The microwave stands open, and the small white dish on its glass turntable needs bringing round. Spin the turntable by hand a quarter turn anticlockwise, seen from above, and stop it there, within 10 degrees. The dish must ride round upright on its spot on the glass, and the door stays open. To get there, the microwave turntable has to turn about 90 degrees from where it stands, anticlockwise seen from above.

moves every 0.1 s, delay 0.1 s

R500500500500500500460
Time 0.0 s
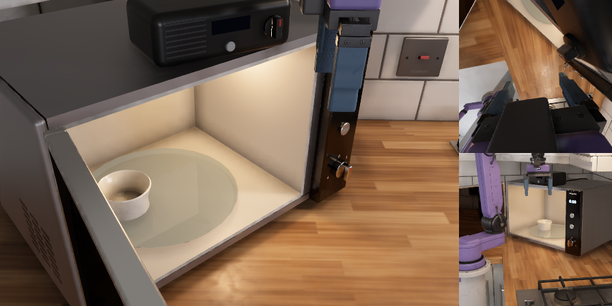C533 R531557372500600500502500600094e571503317

R498506495501502502460
R494515487502505505460
R488524482503508508500
R481531480504510511460
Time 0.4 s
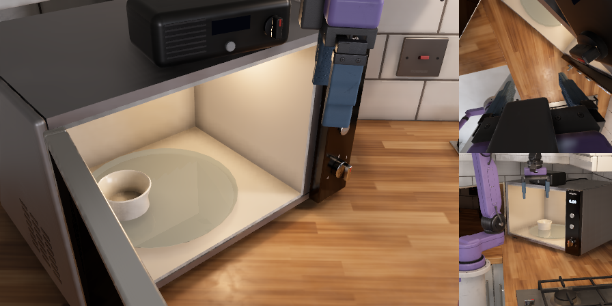C533 R528564367493600503509497600061e574504312

R475534482504511512460
R471534486504511512460
R467533491504511513460
R464532496504511513460
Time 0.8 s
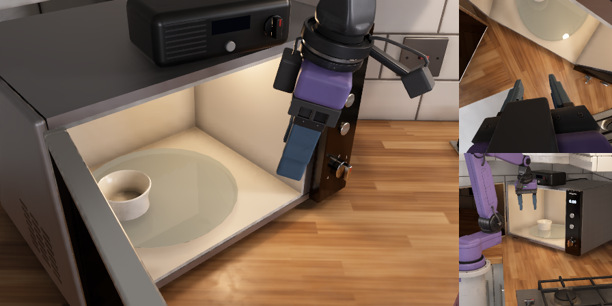C533 R516579361476596512527494596033e574504307

R462530501504511513467
R460528504505511513500
R459527507505511512500
R459526509504512512500
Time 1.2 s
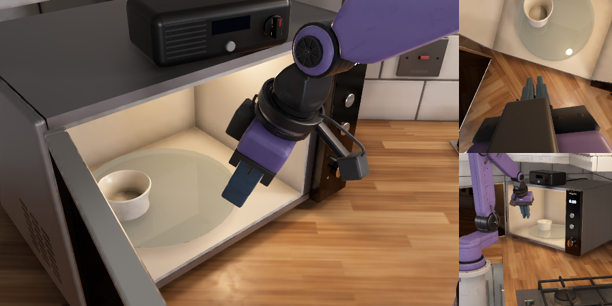C533 R498592363462589524544494590000e563503313

R459524510504512513500
R458523511505511513500
R461521512505510512500
R466518512504509510500
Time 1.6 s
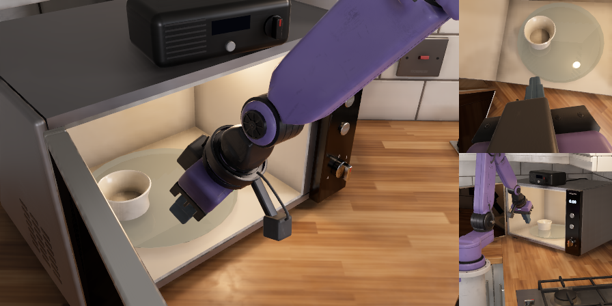C533 R481602367452579537559498581000e543505320

R474513509502506506500
R483508505501502503500
R491504503
R496501502
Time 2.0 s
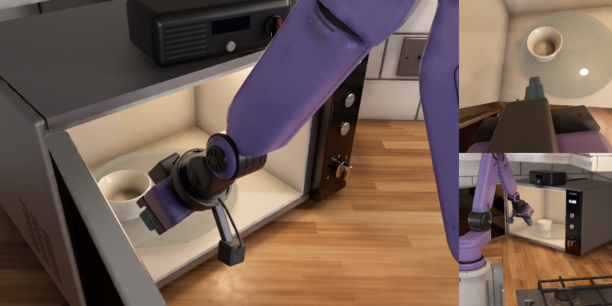C533 R473606370449575542563500577000e535509324

hold
hold
R499502501
R496508505
R492514509
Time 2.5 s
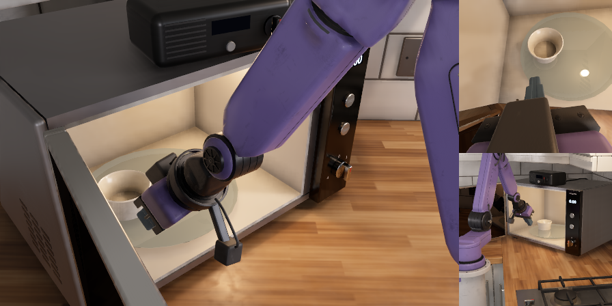C533 R472607371449575542563500577000e533510325

R491516511
R492516509
R495512505
R498508502
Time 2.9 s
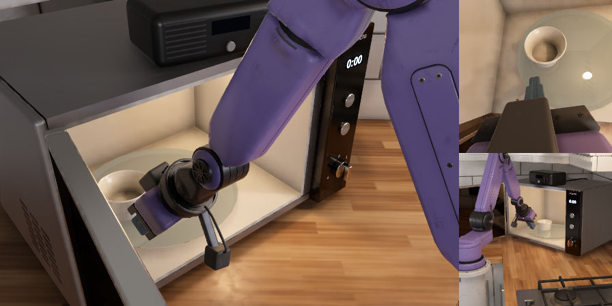C533 R469614375449575541563500577000e527514331

hold
R500501500
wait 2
R500502500
R500503500
R501504500
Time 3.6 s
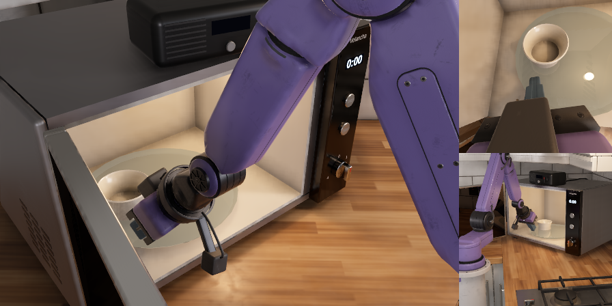C533 R469615375449575542563500577000e526514332

R500500500500500500500
hold
hold
hold
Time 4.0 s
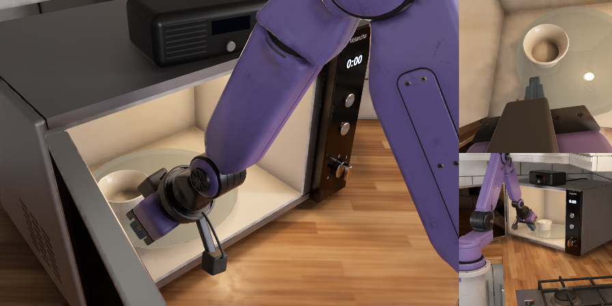C533 R469615375449575542563500577000e526514332

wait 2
R501502500500500499500
R502503500
R507503500
R513503500499502500500
R520503502499503500500
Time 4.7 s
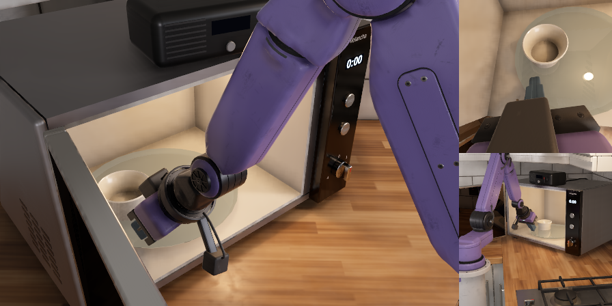C533 R470615375449575542563500577000e528514332

R526503505500503499500
R532503510500504499500
R535503515499505499500
R534503522499505500500
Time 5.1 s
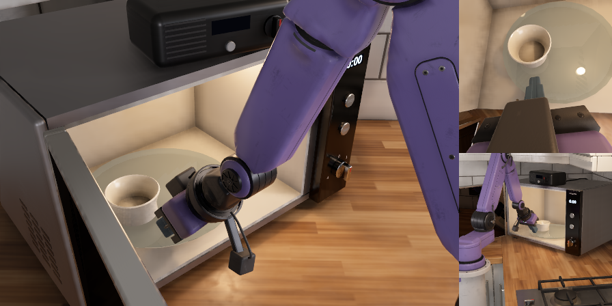C533 R482615378451575544567500574000e534511334

R531503527500505500500
R526503531500505499500
R521503532500505499500
R515503531500504499500
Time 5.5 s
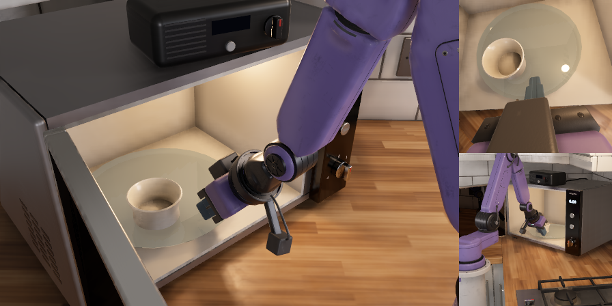C533 R494615389455575548572500569000e540511342

R510503528500504500500
R505503523500503500500
R502503516499502499500
R501503508
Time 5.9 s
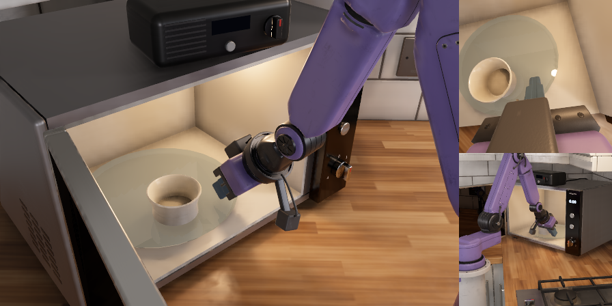C533 R498615400457575550576500565000e542513347

hold
hold
hold
R504497496499500499500
R508490490497500497540
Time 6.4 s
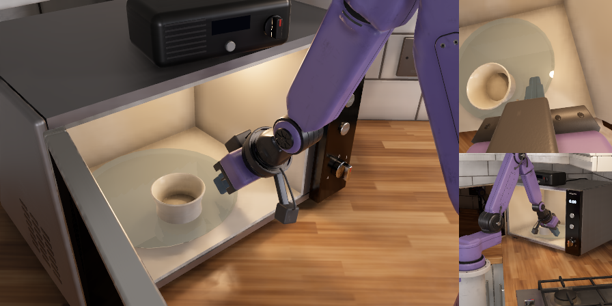C533 R498615401457576550576500565000e543512347

R515482482496500496540
R522479473494500495540
R528478467492500494540
R531478464492500493540
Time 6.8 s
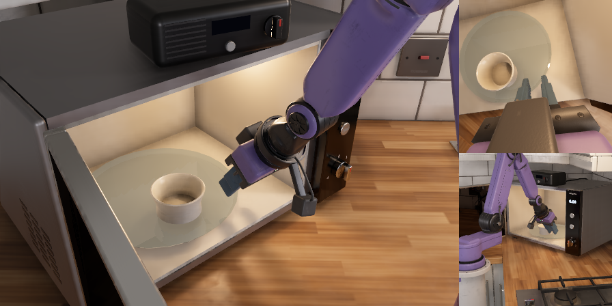C533 R506607392463582544576500565049e555505334

R531477463492500493540
R528478465492500493515
R523482472494500494500e531500468
R517486480495500496500
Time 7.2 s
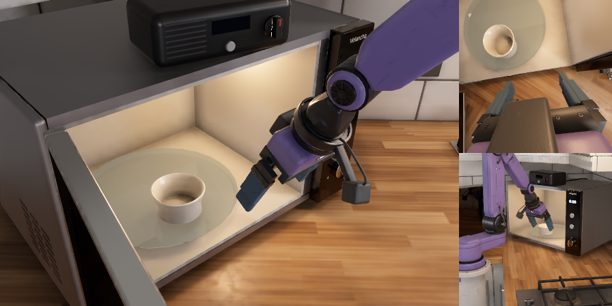C533 R519597376471590534576500565094e572503318

R508492490
R502497497
hold
hold
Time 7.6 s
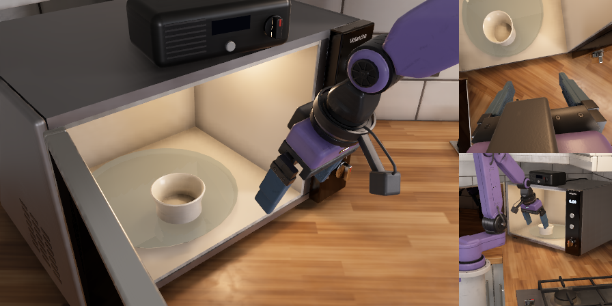C533 R522595372473591531576500565094e576503315

hold
hold
hold
hold
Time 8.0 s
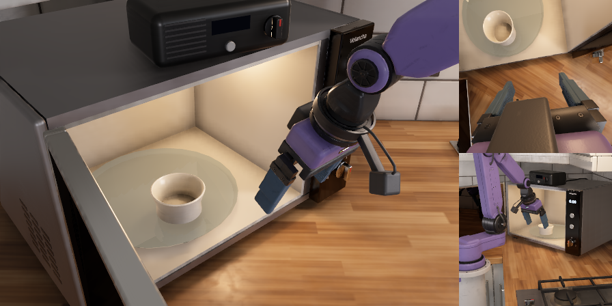C533 R522595372473591531576500565094e576503315

hold
hold
hold
hold
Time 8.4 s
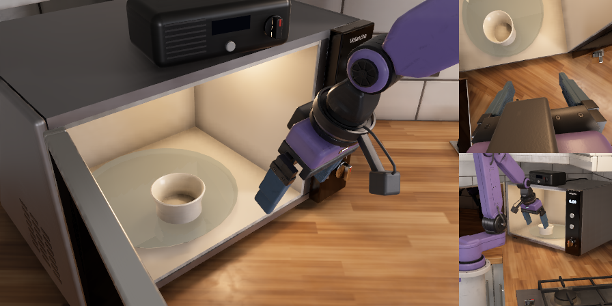C533 R522595372473591531576500565094e576503315

done
